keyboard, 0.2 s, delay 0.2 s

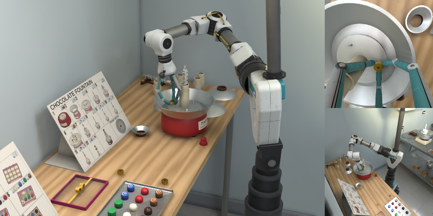R 47 952 2155, 16 99 5, -70 8 71, 23, tips 0 -18 199, 15 8 199, -16 9 199. Base. Camera 1078, 0 42 91, 100 0 0

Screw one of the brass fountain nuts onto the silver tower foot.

> f1 w1 e25 x20 thumb 0 -6 2 index 7 4 3 middle -8 4 4
